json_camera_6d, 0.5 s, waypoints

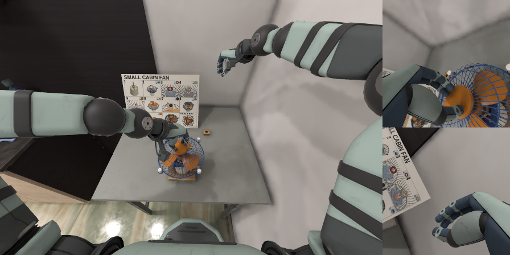R 126 -227 523, -10 44 89, -40 -84 37, 6, tips 12 30 104, 20 48 105, 6 48 105, -8 34 55. L -41 65 462, 4 69 73, -70 54 -47, 25, tips 13 -21 104, 20 -58 105, 5 -58 105, -8 -34 55. Base. Camera 588, 0 -66 -75
{"right": {"position": [0.126, -0.227, 0.523], "rotation": [-0.911, 0.319, -0.261, -0.400, -0.839, 0.369], "gripper": 0.006, "thumb": [0.012, 0.030, 0.104], "index": [0.020, 0.048, 0.105], "middle": [0.006, 0.048, 0.105], "ring": [-0.008, 0.034, 0.055]}, "left": {"position": [-0.041, 0.065, 0.462], "rotation": [0.717, 0.488, -0.498, -0.696, 0.540, -0.473], "gripper": 0.025, "thumb": [0.013, -0.021, 0.104], "index": [0.020, -0.058, 0.105], "middle": [0.005, -0.058, 0.105], "ring": [-0.008, -0.034, 0.055]}, "base": [0.000, 0.000, 0.000]}

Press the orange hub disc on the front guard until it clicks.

{"right": {"position": [0.126, -0.227, 0.523], "rotation": [-0.911, 0.320, -0.261, -0.400, -0.839, 0.370], "gripper": 0.006, "thumb": [0.012, 0.030, 0.105], "index": [0.020, 0.048, 0.105], "middle": [0.006, 0.048, 0.105], "ring": [-0.009, 0.034, 0.055]}, "left": {"position": [-0.041, 0.070, 0.467], "rotation": [0.717, 0.488, -0.498, -0.696, 0.540, -0.473], "gripper": 0.026, "thumb": [0.013, -0.020, 0.104], "index": [0.020, -0.059, 0.105], "middle": [0.005, -0.059, 0.105], "ring": [-0.008, -0.034, 0.056]}, "base": [0.000, 0.000, 0.000]}
